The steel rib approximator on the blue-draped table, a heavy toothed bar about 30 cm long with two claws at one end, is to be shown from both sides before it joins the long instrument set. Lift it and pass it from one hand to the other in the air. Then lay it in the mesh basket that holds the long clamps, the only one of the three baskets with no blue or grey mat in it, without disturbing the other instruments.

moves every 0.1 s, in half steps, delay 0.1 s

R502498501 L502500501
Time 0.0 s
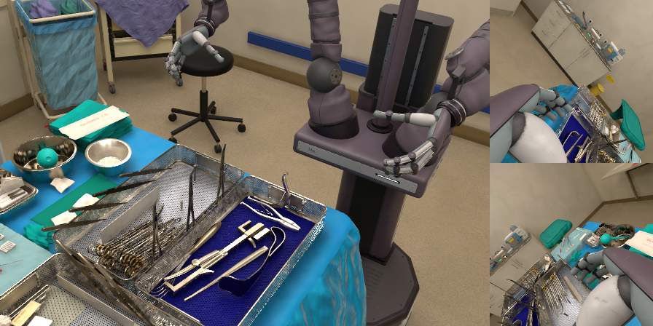C536 R472662587530533411405517475114t515476637i521609641m504609641r487610636l472611618e561608668 L579651483403522504497467594114t515524637i521391641m504391641r487390636l472389618e685607577

Lm500502500
Li498500500m500520499r500512501l500503502
Li496500500m500552482r501549491l498528508
Li495500500m502565459r502571464l501567494
Li496500500m503548445r504558438l505574459
Lr502527452l506544439
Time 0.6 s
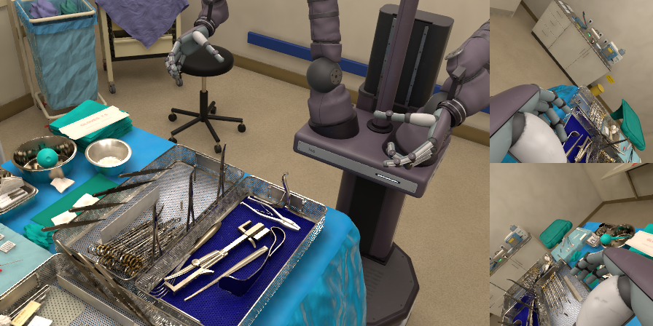C536 R472662587530533411405517475114t515476637i521609641m504609641r487610636l472611618e561608668 L579651483403523504497467594087t515525637i516391641m505455610r489455612l472443620e685607577

Lr502505474
Lm500500495r500500491l501497483
Lr500499495l501499495
Rm500498500
Ri498500500m500476498r500488501l500497502
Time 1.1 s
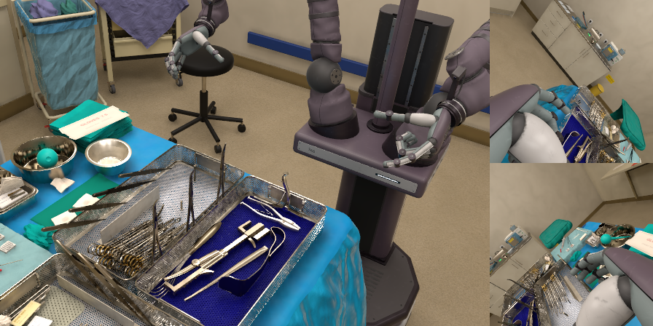C536 R472662587530533411405517475114t515476637i521609641m504609641r487610636l472611618e561608668 L579651483403523504497467594082t515525637i515391641m507465581r491468571l477469564e685607577

Ri496500500m501443479r501451491l498472508
Ri495500500m502435452r502429464l501433494
Ri496500500m502457447r504442438l505426459
Rm502484465r502473452l506456439
hold
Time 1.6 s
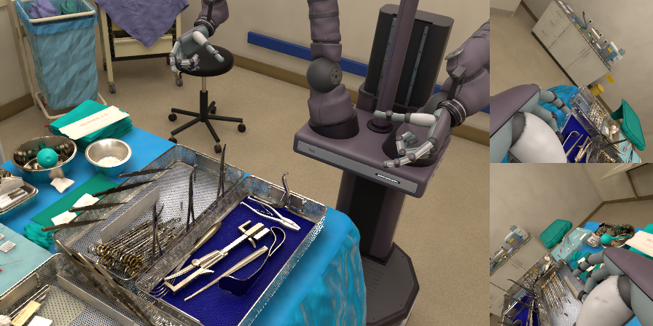C536 R472662587530533411405517475083t515475637i515609641m506537588r490533586l475532595e561608668 L579651483403523504497467594082t515525637i515391641m507465580r491468570l477469563e685607577

Rm500499495r501499492l501503483
Rr500501494l501501495 Lt500499500i500501500
L499498497t500489502i500512500
L496496495499498502500t500486502i500512500
L482494482497496505500t500485502i500512500
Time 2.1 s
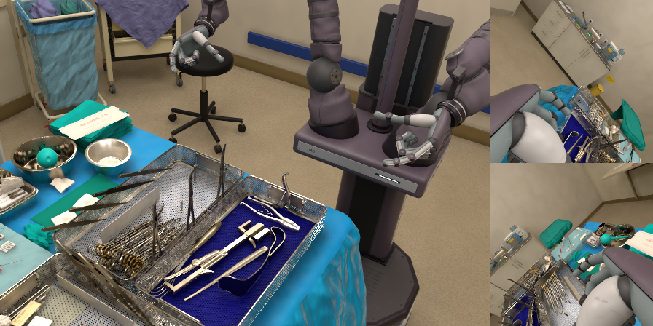C536 R472662587530533411405517475082t515475637i515609641m506535580r491532571l477531563e561608668 L579651483403522504497467594069t515516639i515401641m507465580r491468570l477469563e684607577

L464492461495492509500i500512500
L453492451495490511500i500512500
L453496451495488509500i500512500
L459498457496488507500t500496498i500512500
L464498461496490507500t500491499i500512500
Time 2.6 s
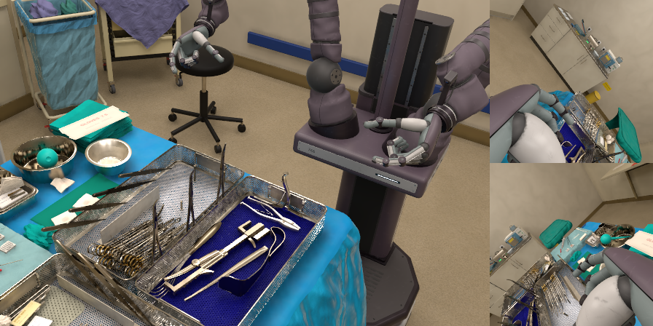C536 R472662587530533411405517475082t515475637i515609641m506535580r491532571l477531563e561608668 L572650476402518499493469595051t515507640i515417641m507465580r491468570l477469563e680607570

L468500461496490507500t500489500i500512500
L467502463496490507500t500489500i500512500
L471504465497490505500t500491500i500505500
L470504471498490504500t500492500i500505500
L471506474500488500500t500493500i500504500
